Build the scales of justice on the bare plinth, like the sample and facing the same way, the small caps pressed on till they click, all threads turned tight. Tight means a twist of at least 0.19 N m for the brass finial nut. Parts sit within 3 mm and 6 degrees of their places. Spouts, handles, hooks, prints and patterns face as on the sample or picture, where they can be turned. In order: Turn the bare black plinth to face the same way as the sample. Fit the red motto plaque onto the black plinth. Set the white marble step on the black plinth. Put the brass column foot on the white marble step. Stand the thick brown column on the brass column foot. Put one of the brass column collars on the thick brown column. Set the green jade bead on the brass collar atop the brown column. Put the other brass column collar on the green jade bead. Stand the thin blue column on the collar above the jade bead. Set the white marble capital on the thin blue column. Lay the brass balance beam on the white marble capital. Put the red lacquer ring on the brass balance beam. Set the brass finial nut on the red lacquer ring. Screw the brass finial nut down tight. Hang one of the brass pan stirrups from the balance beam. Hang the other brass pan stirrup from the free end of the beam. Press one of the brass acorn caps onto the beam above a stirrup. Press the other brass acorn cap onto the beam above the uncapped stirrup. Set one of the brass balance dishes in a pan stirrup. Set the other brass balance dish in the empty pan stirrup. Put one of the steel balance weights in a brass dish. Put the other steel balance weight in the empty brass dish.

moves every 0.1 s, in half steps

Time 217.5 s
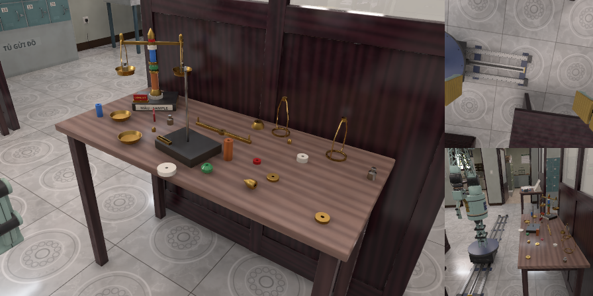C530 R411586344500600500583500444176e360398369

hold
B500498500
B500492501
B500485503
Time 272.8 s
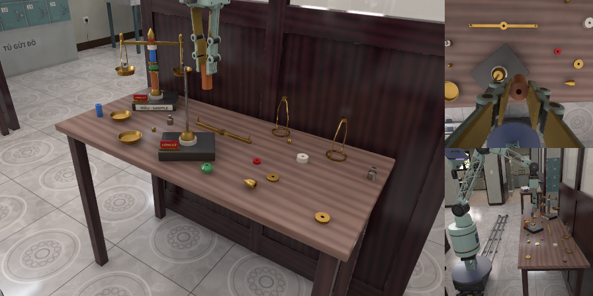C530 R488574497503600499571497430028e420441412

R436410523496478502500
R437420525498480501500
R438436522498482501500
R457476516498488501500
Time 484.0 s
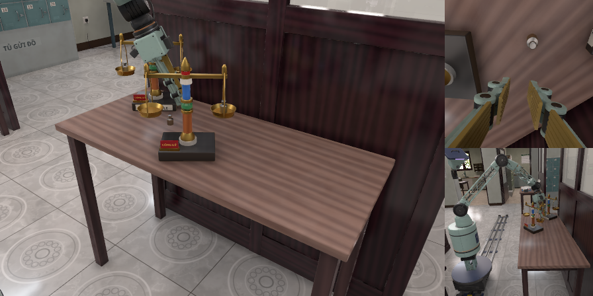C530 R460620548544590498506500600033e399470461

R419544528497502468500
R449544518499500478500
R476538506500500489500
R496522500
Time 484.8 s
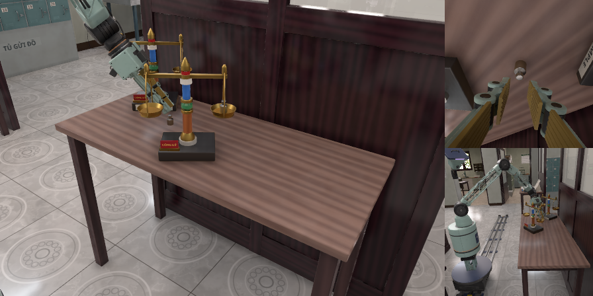C530 R448630552559581496507500600033e386479472

R499530498
R500544500
R500542500
R500540500
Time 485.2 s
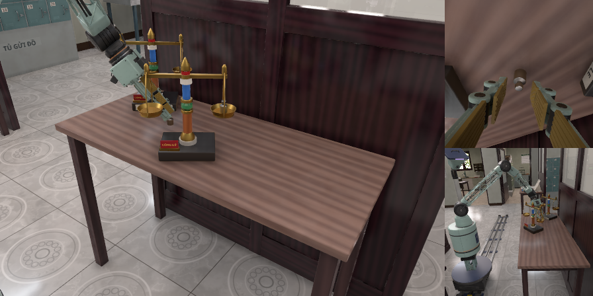C530 R448637552559581496507500600044e386484475

R500532500
R500516500
hold
hold
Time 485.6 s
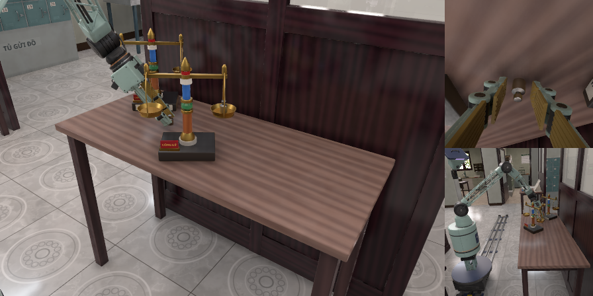C530 R448642552559580496507500600044e387486477

hold
R500500500501500502476
hold
hold
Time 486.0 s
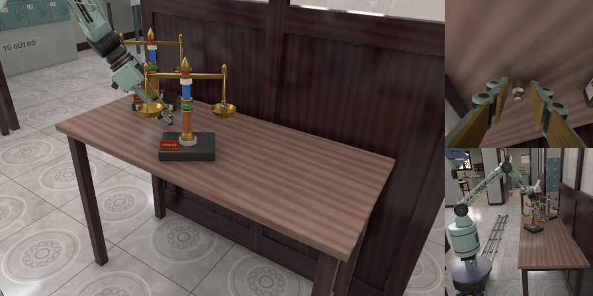C530 R448642552559581496507500600029e387486477

hold
hold
hold
R499484498500500500495
R498466494
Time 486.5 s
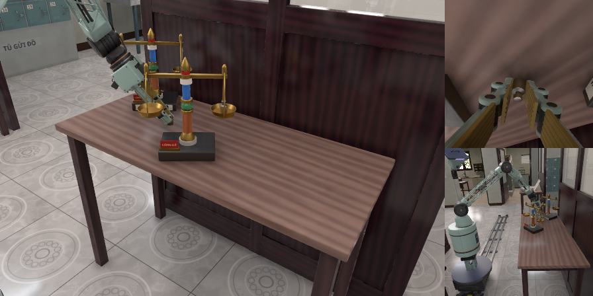C530 R448641552559581496507500600023e387485476

R490442482500498500500
R482430468
R474424448498498501500
R467426438498498501500
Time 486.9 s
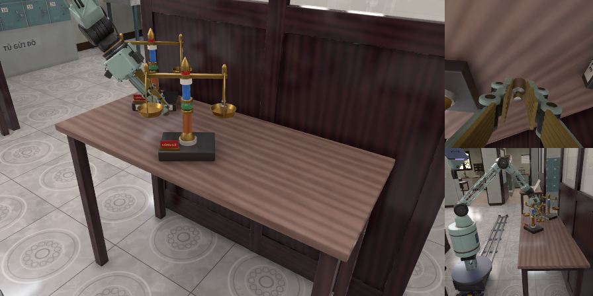C530 R445628546559581498505499600023e384473467

R464428431498498501500
R461428430496498500500
R461432425496498500500
R461436423
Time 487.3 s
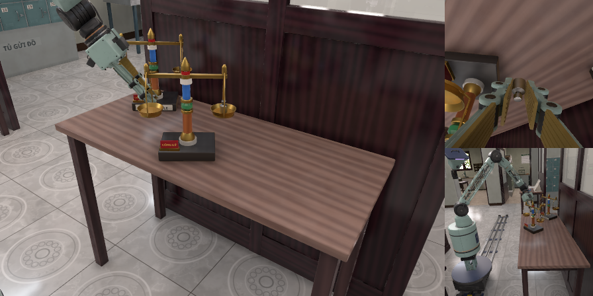C530 R437613531559581501501498600023e379457451

R459442420496500502500
R456448417494498502500
R457454414496498500500
R461460414496498500500
